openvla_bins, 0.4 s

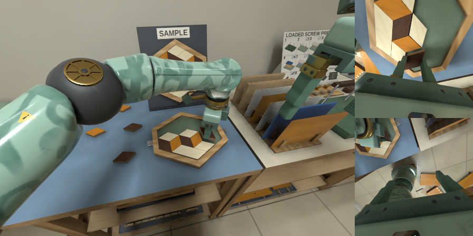R 239 -15 224, 0 73 68, 100 -5 5, 110. L 109 46 487, -1 73 68, 32 -64 70, 37. Base. Camera 421, 0 -73 -68

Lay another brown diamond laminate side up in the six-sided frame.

128 128 128 128 128 128 255 128 136 135 128 127 127 63 128 128 128
